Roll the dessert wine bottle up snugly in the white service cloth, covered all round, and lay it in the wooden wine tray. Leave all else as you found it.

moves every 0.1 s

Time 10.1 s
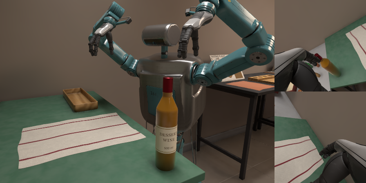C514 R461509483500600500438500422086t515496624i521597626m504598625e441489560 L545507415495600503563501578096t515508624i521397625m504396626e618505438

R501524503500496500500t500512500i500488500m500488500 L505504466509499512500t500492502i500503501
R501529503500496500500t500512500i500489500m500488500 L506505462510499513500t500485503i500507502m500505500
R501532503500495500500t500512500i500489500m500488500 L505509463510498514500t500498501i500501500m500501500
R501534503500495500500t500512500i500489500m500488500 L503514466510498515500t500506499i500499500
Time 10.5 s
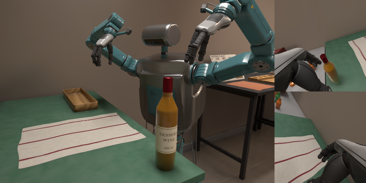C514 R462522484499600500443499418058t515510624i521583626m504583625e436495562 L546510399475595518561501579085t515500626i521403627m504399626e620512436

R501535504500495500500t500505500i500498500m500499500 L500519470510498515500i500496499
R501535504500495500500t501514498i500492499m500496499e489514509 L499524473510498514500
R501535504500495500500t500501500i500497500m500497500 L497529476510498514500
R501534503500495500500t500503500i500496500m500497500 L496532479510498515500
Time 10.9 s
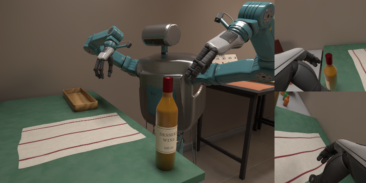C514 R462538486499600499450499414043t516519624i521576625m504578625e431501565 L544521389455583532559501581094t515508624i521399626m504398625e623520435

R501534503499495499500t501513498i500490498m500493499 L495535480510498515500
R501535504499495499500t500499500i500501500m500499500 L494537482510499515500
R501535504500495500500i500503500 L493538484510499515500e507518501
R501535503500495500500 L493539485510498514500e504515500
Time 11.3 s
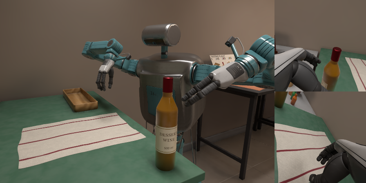C514 R463553488500600499456499410041t515520624i521575625m504576625e427509567 L541536381438565543557501582094t515508624i521399626m504398625e626529434

R501534504500495500500 L493540484511498514500
R501531504500495500500 L492539485510498514500
R501528503500496500500e495512503 L492538486509498514500
R501522502500497500500e497508501 L494532488508498511500
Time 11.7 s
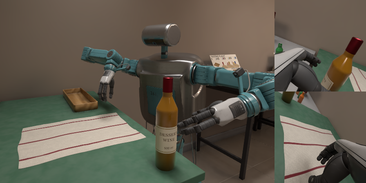C514 R463566489500600499462499407044t515518624i521576625m504576625e424516568 L537552375425545549555500584094t515508624i521399626m504398625e625537433

R501515502500498500500 L496523491506499508500e492518497
R500509501 L497514496504499505500
hold
R500501501 L500500500
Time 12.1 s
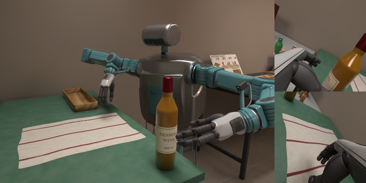C514 R463569489500600499464498407044t515518624i521576625m504576625e424518568 L536556374422537550554500584094t515508624i521399626m504398625e623542432

hold
Lt500499500i500498499
L496502503t500495500i500503500m500505500
L490504506t500495500i500509500
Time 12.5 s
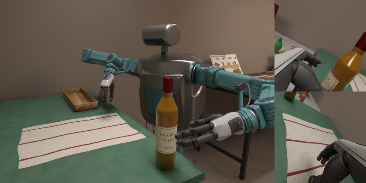C514 R463569490500600499464499407044t515518624i521576625m504576625e423518569 L535557374422538550554500584088t515505624i521403627m504401625e623542432

L485506509t500495500e500508501
L483508511t500495500m500505500e499511500
L483509511i500499499e498509499
L482508511t500495501i500499500m500501500e497508499
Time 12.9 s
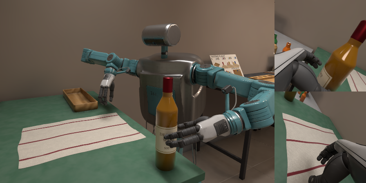C514 R463569489500600499464499407044t515518624i521576625m504576625e423518569 L527561379422538550554500584077t515499624i521407626m504406625e622545432

L483507510t500487501i500507501m500504500
L486506509t500496500i500502500m500501500
L491505506t500492500i500505500m500504500
Lt500507499i500496499m500499500
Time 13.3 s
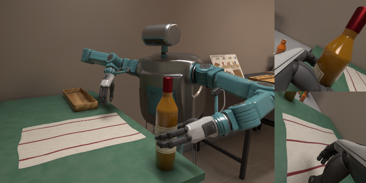C514 R463569489500600499464499407044t515518624i521576625m504576625e423518569 L522563382422538550554500584066t515491625i521412626m504409625e621547432

Lm500499500
hold
Lt500501500i500499500m500501500
Lt500495500i500505500m500505500
Lt500495500i500505500
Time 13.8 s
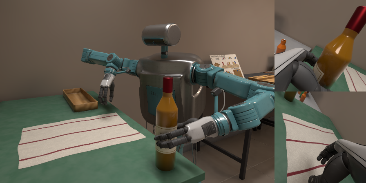C514 R463569489500600499464499407044t515518624i521576625m504576625e423518569 L522563382422538550554500584072t515496625i521409626m504409625e621547432

Lt500496500m500505500
Lt500496500i500505500m500505500
Lt500496500i500505500m500505500
Lt500496500i500505500m500505500
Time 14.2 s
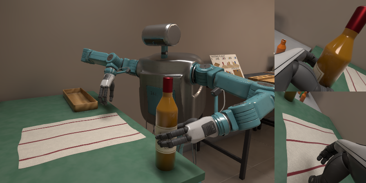C514 R463569489500600499464499407044t515518624i521576625m504576625e423518569 L522563382422538550554500584060t516491625i521416625m504416626e621547432

Lt500496500i500505500m500505500
Lt500501500i500501500m500500499
Lt500488499i500507499m500504499
Lt501476496i500514498m500508498
Lt502467494i500520497m500511498
L500500500t502469494m500511498
Lt502468493i499522496m500514498
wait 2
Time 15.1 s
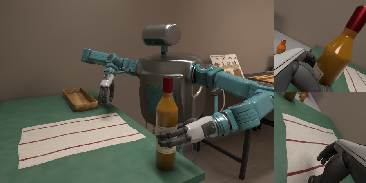C514 R463569489500600499464499407044t515518624i521576625m504576625e424518569 L522563382422538550554500584054t515488624i521419625m504418625e621547432

hold
L500498500
L500488500
L499477501499501500500
L493471506496501497500
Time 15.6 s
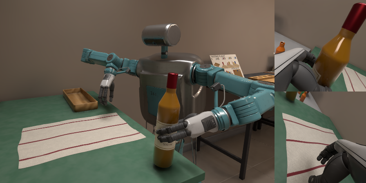C514 R463569489500600499464499407044t515518624i521576625m504576625e423518568 L522558382423539550554500584054t512488624i521419625m504418626e621546432

L486473513494501492500t507468493
L479483518491501488500
R500500500 L475494521489501486500
L474500523489501485500
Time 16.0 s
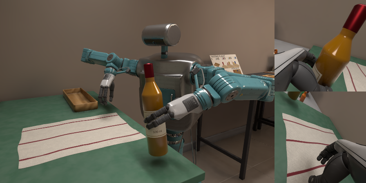C514 R463569489500600499464499407044t515518624i521576625m504576625e424518568 L512554390433559545556501583054t514488624i521419625m504418626e618540430

L474500523489501485500
L474500524488502485500e480483493
L474500523488502486500e476481493
L473500523489501486500
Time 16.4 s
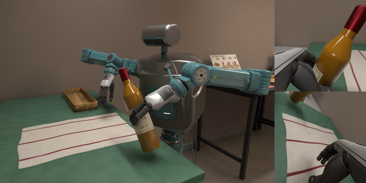C514 R463569489500600499464499407044t515518624i521576625m504576625e423518568 L501556400449579534558503581054t514488624i521419625m504418626e610533427

L473500524489501485500
L474501524489501485500
L474501523488501485500
L473501523488502485500
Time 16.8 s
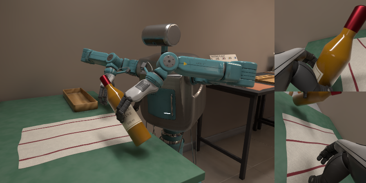C514 R463569489500600499464499407044t515518624i521576625m504576625e424518568 L490558410470593519560503580054t515488624i521419625m504418626e595526425

L473501524489502485500e457479504
L473501524489501485500
L473502524488501485500
L473503524489502485500
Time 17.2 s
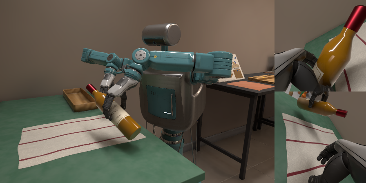C514 R463569489500600499464499407044t515518624i521576625m504576625e424518568 L479561419492600503563502578054t516488624i521419625m504419626e574518428

L473502524489502485500
L473502525489501485500
L473503525488501486500e449489529
L473503523489502486500e451494532
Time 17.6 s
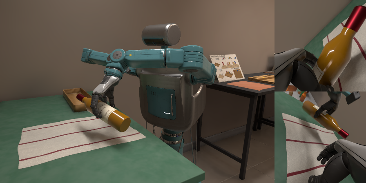C514 R463570489500600499463499407044t515518624i521576625m504576625e424518568 L468563429515598486565501576054t518488624i521419625m504419626e552514439

L475502521490502487500e454500533
L481501517492501490500t500467493m500512497
L488500512494501493500
L494500506
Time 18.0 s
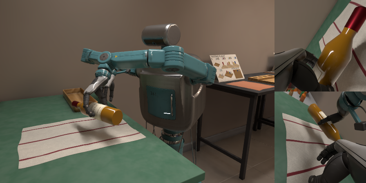C514 R463569489500600499464499407044t515518624i521576625m504576625e423518568 L461564435528593476566500575054t518488625i521419625m504419626e537514451

hold
Lt498467492
hold
hold
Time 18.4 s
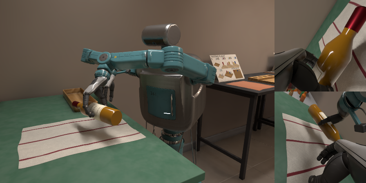C514 R463569489500600499464499407044t515518624i521576625m504576625e423518568 L461565435528593476566500575054t517488624i521419625m504419626e536515451

hold
B501503496
B503513486
B506527472
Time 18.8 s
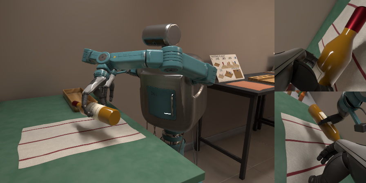C514 R463569489500600498461499408044t515518624i521576625m504576625e425518569 L459565436527593475568500573054t516488624i521419625m504419626e536515450

L502497499500500500500 B509540459
B512549449
B514554442
B515556440
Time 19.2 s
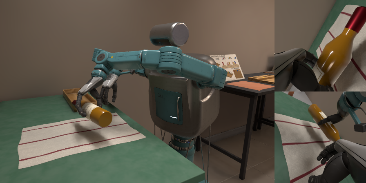C514 R466569487499600499446499416044t515518624i521576625m504576625e440518572 L454565434523593470579500561054t516488624i521419625m504419626e531515437

B515555442
B513549447
B510540456
B507529469
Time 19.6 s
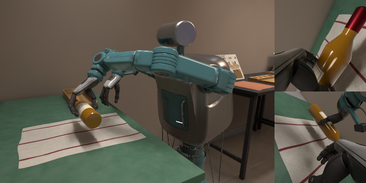C514 R468569484499600499434499425044t515518624i521576625m504576625e457518573 L448565434518593467588500548054t516488624i521419625m504419626e525515425

Lt499467493m501513497 B504516483
hold
hold
hold
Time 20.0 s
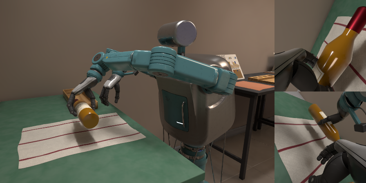C514 R468569485499600499433499426044t515518624i521576625m504576625e460518572 L447565435517593467589500546054t515488624i521419625m505419626e523515423

hold
hold
L500497501
hold
hold
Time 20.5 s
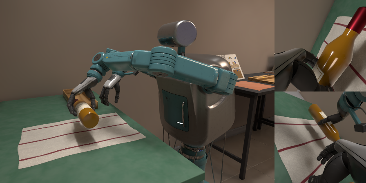C514 R468569484499600499433499426044t515518624i521576625m504576625e460518572 L447565435517593467589500546054t515488624i521420625m505419626e523515423

hold
R501511500 L500507501e498510497
R501523500 L500518501e496519495
R500530500 L500527500e496526493
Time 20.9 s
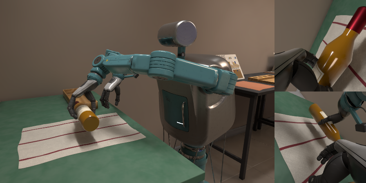C514 R469574484499600499433499426044t515518624i521576625m504576625e459521572 L447569435518593467588500547054t515489624i521420625m505419626e522519421

R500530500 L500527501
R501523500 L500521502
R501515501 L500514501
R500511501 L500510501
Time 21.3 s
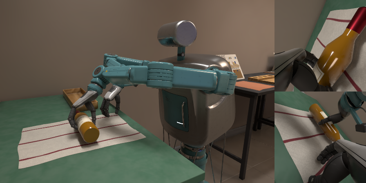C514 R469585484499600499433499426044t515518624i521576625m504576625e458526571 L447579435517593467589500547054t515488624i521420625m505419626e521527420

R500509500 L500507501
R500505500 L500502501
hold
hold
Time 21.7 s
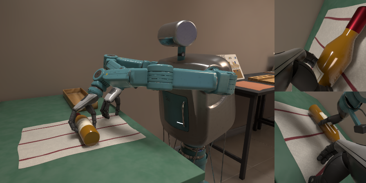C514 R469586484499600499433499426044t515517624i521576625m504577625e457528571 L447582435517593467589500546054t515488624i521420625m505419626e521528420

L500501500t500475496i499516498m500510498
Lt500491500i500505500m500503500
Rt500500501 Lt500501500i500499500m500499500
Lt500501500i500499500m500499500
Rt500500501 Lt500501500i500498500m500498500
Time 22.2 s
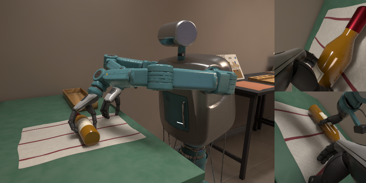C514 R469586484499600499433499426044t515517624i521576625m504577625e457528571 L447582435517593467589500546059t515491624i521418625m505417626e521528420

Lt500501500i500498500m500498500
Lt500506500i500494500m500495500
Lt500510499i500490500m500490500
Lt500508500i500492500m500492500
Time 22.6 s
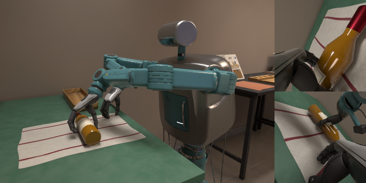C514 R469586484500600499433499426044t515517625i521576625m504577625e457528570 L447582435517593467589500546074t515498624i521410626m505409626e521528420

Rt501500500 Lt500503500i500496500m500496500
hold
hold
Lt500499500
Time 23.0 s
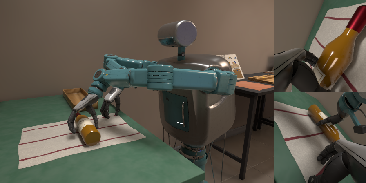C514 R469586484499600499433499426044t515517625i521576625m504577625e457528570 L447582435517593467589500546077t515500624i521408625m505407626e521528420

hold
L500498500t500497500i500502500m500502500
L500488500t500492500i500508500m500508500
L501477500500501500500t500488500i500512500m500511500
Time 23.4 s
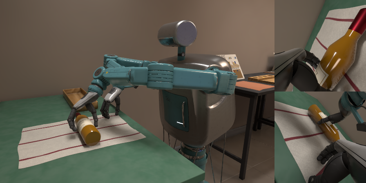C514 R469586484500600499433499426044t515517624i521576625m504577625e457528570 L448579435517593467589500546067t515495624i521413626m505412626e521527420

L505468500501502501500t500488500i500512500m500512500
L513466499503503501500t500499500i500501500m500501499
L529479498507507502500t500492500i500505500m500503499e523486464
L545495498511511504500t500499500i500503500m500503500e535493448
